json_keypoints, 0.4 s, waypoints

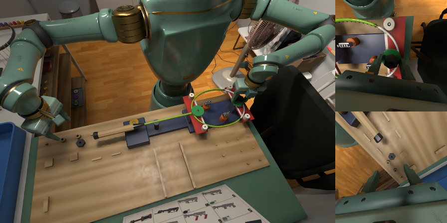R 282 -576 191, 0 1 -100, 84 -54 -1, 68. L 377 148 127, -1 1 -100, 36 93 0, 46. Base. Camera 631 -325 733, -45 21 -87, 37 93 3
{"right": {"points": [282.6, -577.7, 311.1, 245.2, -552.7, 191.5, 319.2, -599.9, 190.7]}, "left": {"points": [377.4, 147.1, 247.0, 388.8, 178.5, 127.1, 364.8, 116.9, 126.9]}, "base": [0.0, 0.0, 0.000]}

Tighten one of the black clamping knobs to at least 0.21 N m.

{"right": {"points": [282.6, -577.6, 311.3, 245.2, -552.5, 191.7, 319.2, -599.7, 190.9]}, "left": {"points": [377.4, 146.2, 247.8, 370.1, 177.9, 127.6, 381.8, 112.8, 127.9]}}
